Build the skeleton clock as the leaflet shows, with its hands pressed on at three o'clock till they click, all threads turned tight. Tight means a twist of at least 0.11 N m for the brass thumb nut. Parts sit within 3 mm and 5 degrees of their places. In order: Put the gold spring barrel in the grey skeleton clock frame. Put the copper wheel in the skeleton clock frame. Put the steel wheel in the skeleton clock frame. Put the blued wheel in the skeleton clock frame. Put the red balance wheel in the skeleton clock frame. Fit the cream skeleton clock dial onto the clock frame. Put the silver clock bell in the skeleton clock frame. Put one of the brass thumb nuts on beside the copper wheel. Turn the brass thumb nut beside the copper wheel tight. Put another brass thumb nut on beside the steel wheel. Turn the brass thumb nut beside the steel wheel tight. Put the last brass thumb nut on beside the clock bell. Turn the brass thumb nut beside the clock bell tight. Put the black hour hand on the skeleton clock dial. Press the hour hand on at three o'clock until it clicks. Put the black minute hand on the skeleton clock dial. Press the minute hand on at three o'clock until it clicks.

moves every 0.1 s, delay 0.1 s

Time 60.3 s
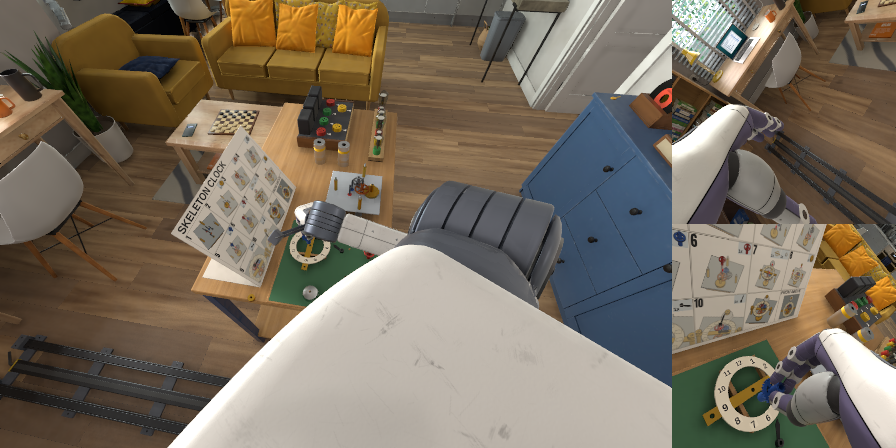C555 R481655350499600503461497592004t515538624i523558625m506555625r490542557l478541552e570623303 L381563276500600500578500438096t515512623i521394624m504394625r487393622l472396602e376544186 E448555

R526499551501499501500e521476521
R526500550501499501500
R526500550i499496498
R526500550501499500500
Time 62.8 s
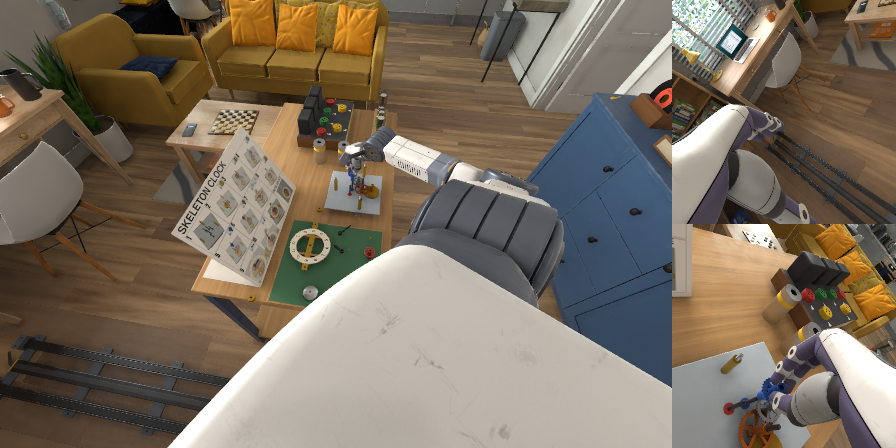C555 R515661416500600506455495589004t515538624i523558625m506555625r490542557l478541552e579598330 L381563276500600500578500438096t515512623i521394624m504394625r487393622l472396602e376544186 E448555

hold
hold
hold
R500510500
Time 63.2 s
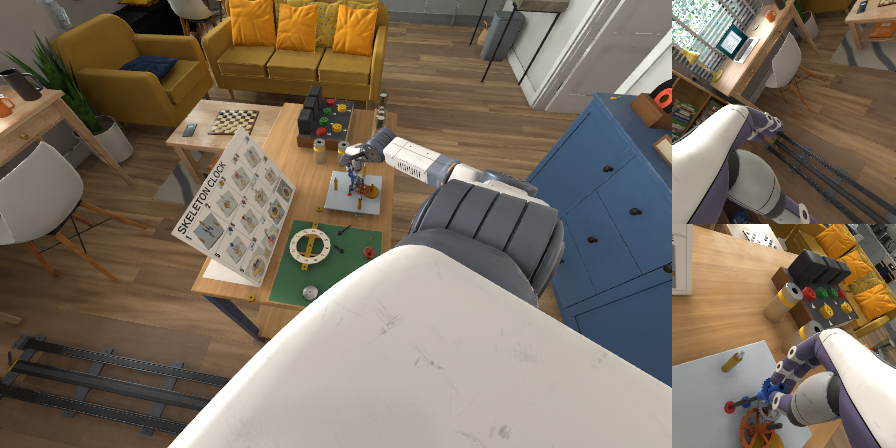C555 R516662416500600506455495589004t515538624i523558625m506555625r490542557l478541552e579598330 L381563276500600500578500438096t515512623i521394624m504394625r487393622l472396602e376544186 E448555

R500520500
R499524500
R499522500
R500517500
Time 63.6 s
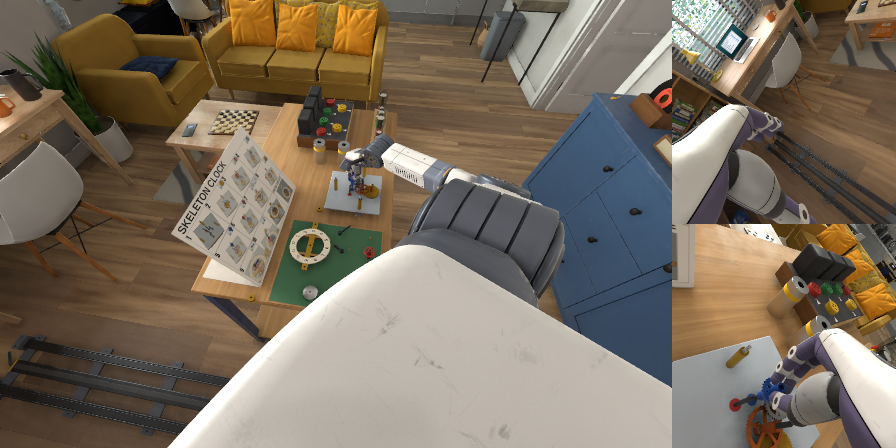C555 R515668416500600506455495589004t515538624i523558625m506555625r490542557l478541552e576601330 L381563276500600500578500438096t515512623i521394624m504394625r487393622l472396602e376544186 E448555

R500512499
R500505500
R500502500
hold
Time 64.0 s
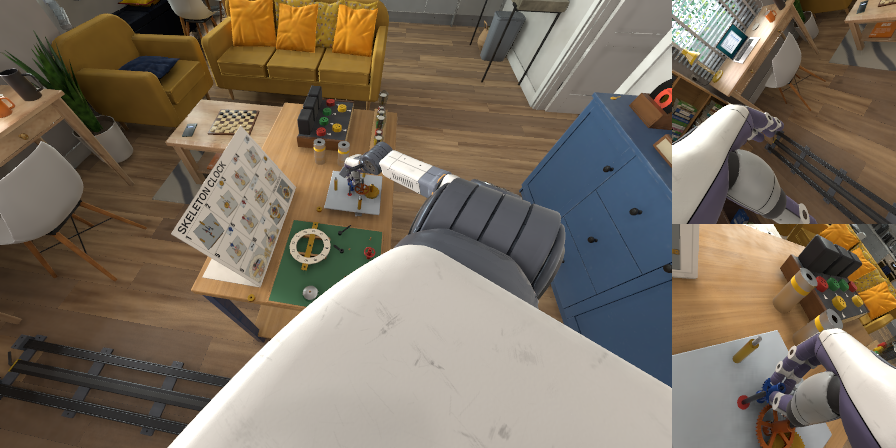C555 R515674416500600506455495589004t515538624i523558625m506555625r490542557l478541552e574603329 L381563276500600500578500438096t515512623i521394624m504394625r487393622l472396602e376544186 E448555

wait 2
Rt500503499i500498499m500498499
Rt500501500i500499500m500499500
Rt500498500i500502500m500502500
Rt500496500i500504500m500505500
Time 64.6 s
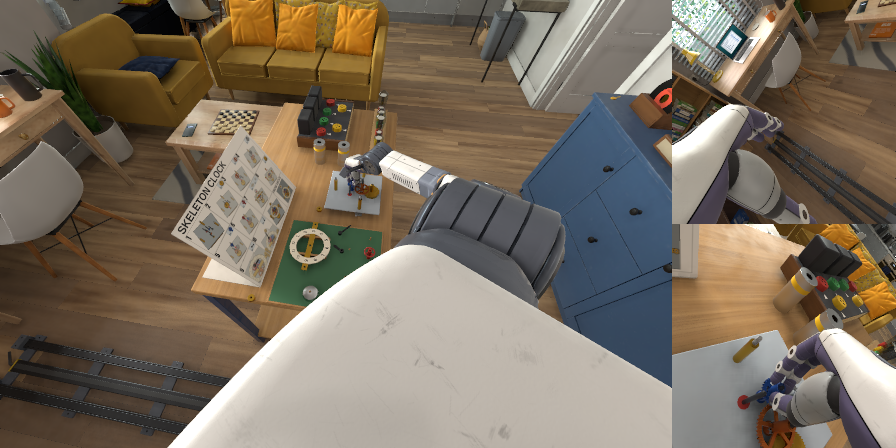C555 R515674416500600506455495589005t515537624i523558625m506556626r490542557l478541552e574603329 L381563276500600500578500438096t515512623i521394624m504394625r487393622l472396602e376544186 E448555

Rt500489500i500511500m500513500r500500502l500500502
Rt500480500i500519501m500522500
Rt500484500i500514501m500516500r500499506l501498505
Rr500500504
